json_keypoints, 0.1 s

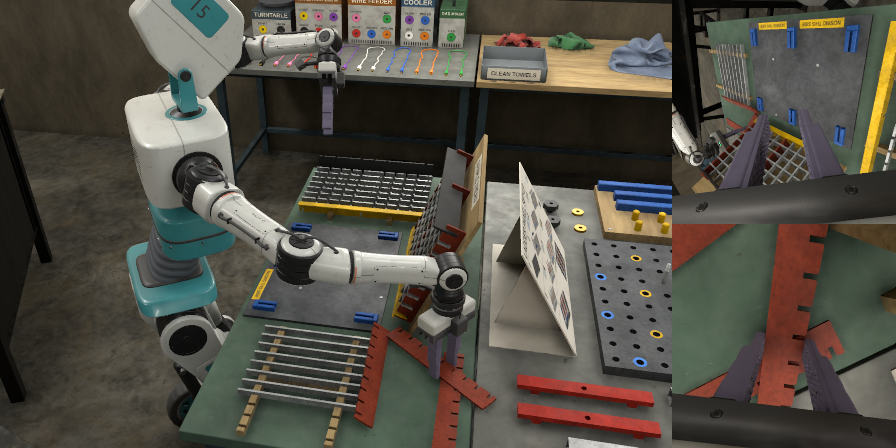R 445 -632 18, 0 -1 -100, 95 30 0, 45. L 450 43 305, -30 -64 -71, 30 64 -71, 34. Base. Camera -151 -1536 1082, 31 78 -54, 93 -38 -2
{"right": {"points": [444.9, -631.5, 137.6, 414.5, -641.9, 17.5, 476.2, -622.7, 17.6]}, "left": {"points": [486.2, 119.2, 390.1, 458.4, 59.9, 286.0, 442.2, 25.2, 324.1]}, "base": [0.0, 0.0, 0.000]}

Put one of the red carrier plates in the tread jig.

{"right": {"points": [442.6, -632.8, 141.1, 417.2, -641.5, 21.0, 469.1, -625.3, 21.1]}, "left": {"points": [481.7, 121.4, 390.1, 453.9, 62.0, 286.0, 437.7, 27.4, 324.1]}, "base": [-0.2, 0.0, 0.000]}
